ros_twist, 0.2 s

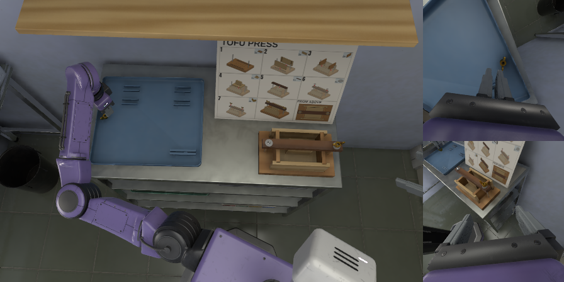R 506 -238 208, 22 73 -64, 96 -29 0, 94. L 326 678 71, 0 -1 -100, 27 96 -1, 12. Base. Camera 64 145 1048, 31 16 -94, 44 -90 -1

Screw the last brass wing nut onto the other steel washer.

right_twist: {linear: {x: 0.000, y: 0.000, z: 0.000}, angular: {x: 0.00, y: 0.00, z: 0.00}}
right_gripper: {position: 0.094}
left_twist: {linear: {x: -0.019, y: 0.068, z: -0.043}, angular: {x: 0.00, y: 0.01, z: 0.18}}
left_gripper: {position: 0.012}
cmd_vel: {linear: {x: 0.000, y: 0.000}, angular: {z: 0.00}}
